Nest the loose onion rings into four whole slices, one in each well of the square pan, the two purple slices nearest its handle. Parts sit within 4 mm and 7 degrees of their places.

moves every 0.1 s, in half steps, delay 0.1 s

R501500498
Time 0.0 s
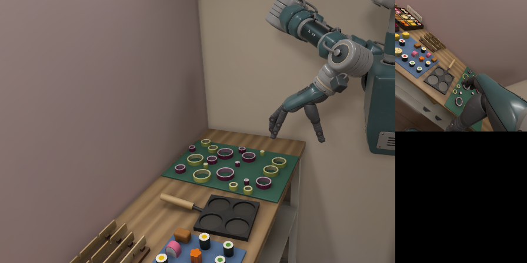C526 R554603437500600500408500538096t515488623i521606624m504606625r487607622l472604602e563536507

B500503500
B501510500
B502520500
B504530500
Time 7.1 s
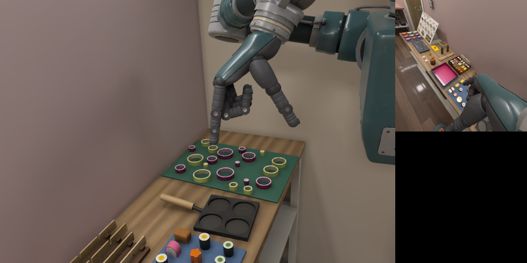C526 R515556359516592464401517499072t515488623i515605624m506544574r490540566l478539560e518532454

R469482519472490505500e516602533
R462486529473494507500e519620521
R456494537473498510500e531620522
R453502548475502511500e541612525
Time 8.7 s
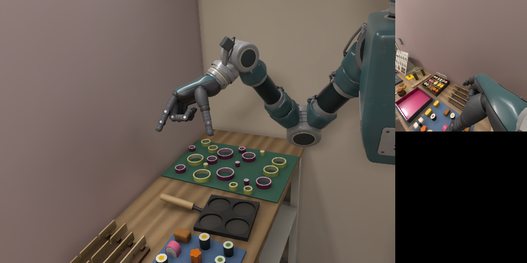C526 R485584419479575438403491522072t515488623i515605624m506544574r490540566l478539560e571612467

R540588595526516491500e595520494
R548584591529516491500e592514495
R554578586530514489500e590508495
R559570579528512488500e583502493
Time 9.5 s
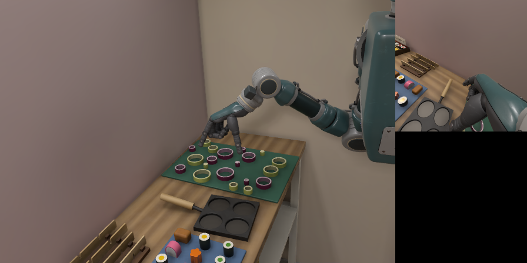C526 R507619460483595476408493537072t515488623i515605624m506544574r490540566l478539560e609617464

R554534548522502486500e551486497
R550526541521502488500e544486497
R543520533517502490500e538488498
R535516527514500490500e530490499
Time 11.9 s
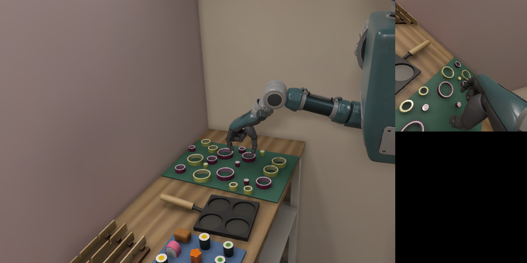C526 R524642495498600501407498538037t515509624i515579625m506544574r490540566l478539560e626610466

R495540541t500510500i500496500
R497524525t500509500i500496500
R500510510t500499500
R502502501t500502499i500492499m500500499r500501498l500500498
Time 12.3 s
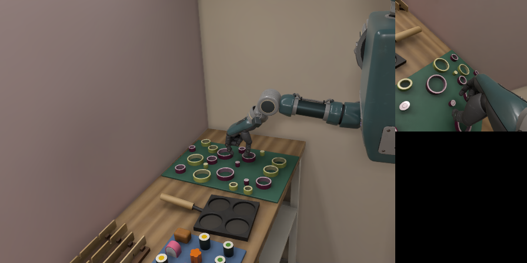C526 R522651506498600501407498537020t515521624i516570625m506543574r490540566l478539560e623610469

Rt500503500i499498500m500500501r500501500l501500500
Rt500503500i500499500m500500501
Rt500507499i500496499m500500499r500500499l501500499
R500506497t500502500i500499500m500501500r500499500l500499500
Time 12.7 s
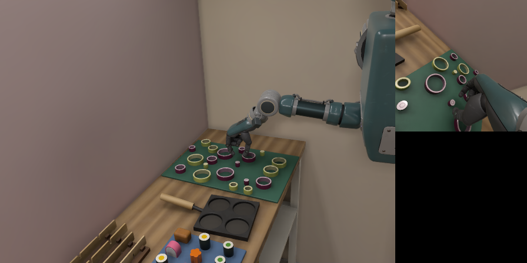C526 R522652506498600502407498537016t515524624i515566625m506543574r490541566l479539560e623610469

R497518498m500500499l500500499
R495526497t500500501i500501500m500500499r500500499l500500499
R498524496t500499500i500501500m500500501r500500501l500500501
R500520497t500502500i500498500m500500499r500500499l500501500
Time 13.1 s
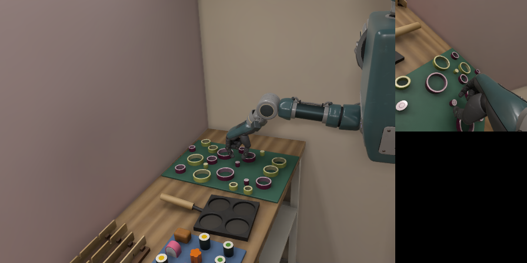C526 R522655506498600502407498537013t515526624i516565625m506544573r490540566l479539559e622611468

R501520498i499501501m500500501r500500501l500500501
R501516498t500505500i500497500
R501510498i500496500
R500506497t500504500i500495500m500500501
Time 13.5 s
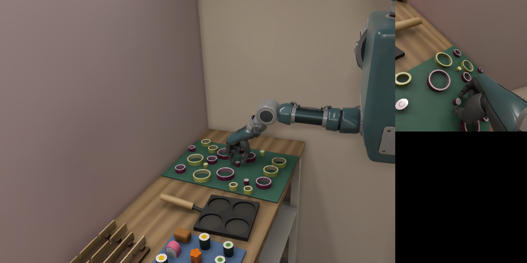C526 R521660506498600502407498537011t515528624i515565626m506543573r490540566l478539559e622612466

Rt500504500i500496500
Rt500504500i501495500
Rt500502499i500497499
Rm500500498r500500498l500500499
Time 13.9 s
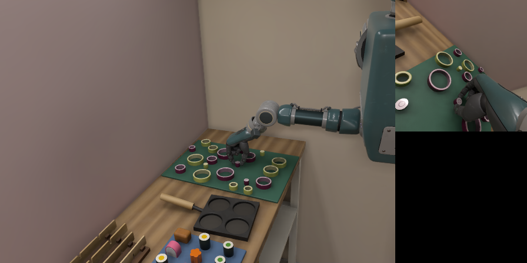C526 R521661506498600502407498537005t515532625i515561626m506543574r490540566l478539559e621612466

R502496497m500500497l501500498
R502486497r500500497
R501476496
R497468490
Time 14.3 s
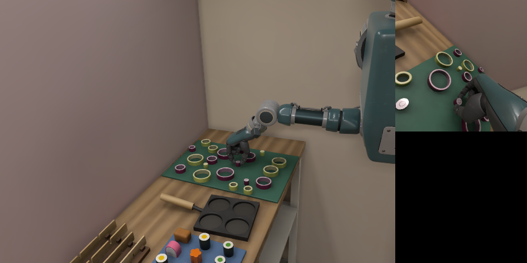C526 R521660506498600502407498537006t515531624i516560625m506544572r490540564l479539558e622612466

R492462477e497502498
R484456457m500500499r500501499l500501499e491510491
R477462432
R470476412
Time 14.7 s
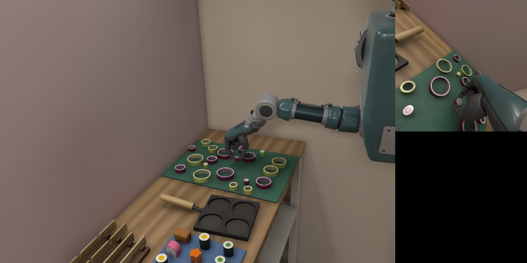C526 R519652501498600502407497537006t515531624i516560625m506544571r490540563l479539557e621612466

R465488398
R463496394
R463500394
R463504394
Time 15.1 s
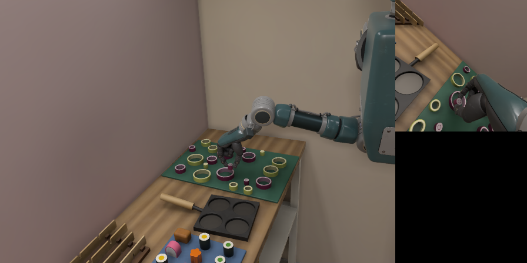C526 R512648481498600502407498537006t515531624i516560625m506544571r490541562l479540556e615618458

R463508400
R470510412
R477510429498500499500
R483508451
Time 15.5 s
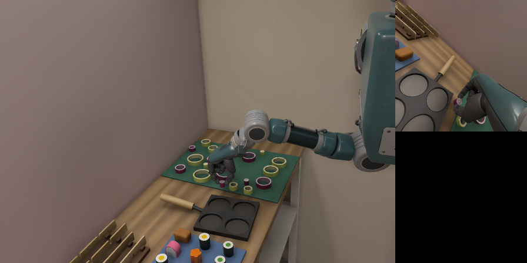C526 R504650459498600502407498537006t515531624i516560625m506544571r490541562l479540556e608624447

R491506471
R497502488
R501500496
hold
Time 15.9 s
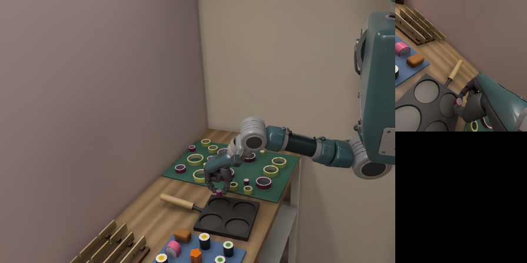C526 R501651452499600501407498537006t515531624i516560625m506544571r490541562l479540556e605626443

hold
hold
R500522497
R498544496
R499544494
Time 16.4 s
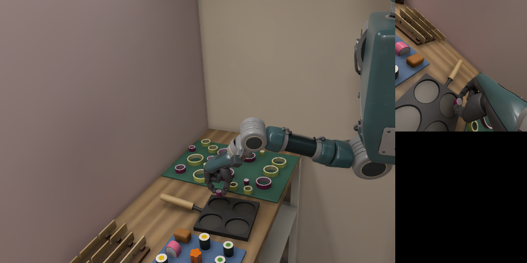C526 R501653453499600501407498537006t515531624i516560625m506544571r490541562l479540556e605626443

R500530497i500499500
R500518497t500501500
R500508497t500499500i500501500
Rt500498500i500501500
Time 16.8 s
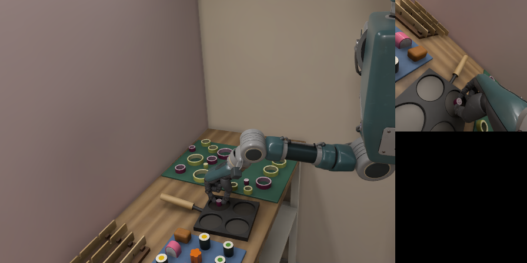C526 R501660452499600501407498537006t515531624i515561626m506544571r490541562l479540556e606626441

Rt500498500i500502500
R502500497
Ri499503500m500500501r500500501l500500501
Rm500500502r500500502
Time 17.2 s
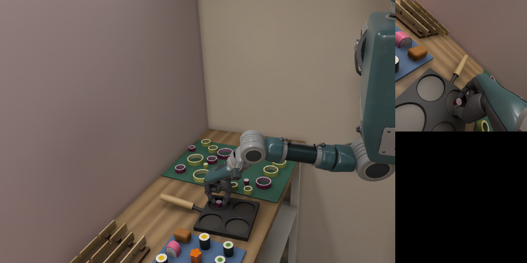C526 R501661452499600501407498537009t515529624i516562625m506544571r490541562l479540556e607626441

Rl500500502
R501494498m500500502r500500502
R501484498i500501500r500500502
R500474503m500500501l500499501
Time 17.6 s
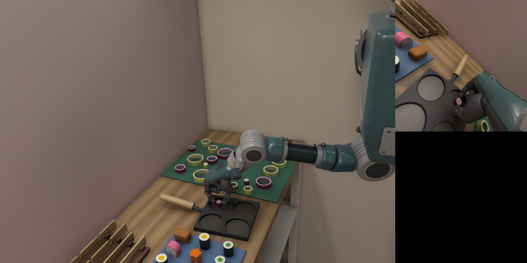C526 R501660452499600501407498537010t515529624i515564625m506544573r490541565l478540558e607626441

R498468506
R496468522t500499500i500501500
R494472543502496501500
R491476567500492500500
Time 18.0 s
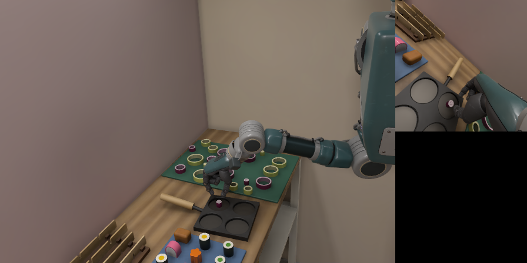C526 R500654456498600501407498537011t515529624i515565625m506544574r490541566l478539559e605625443

R487482589500492500500
R485488603500492500500
R484494604499490502500
R484498604499490502500
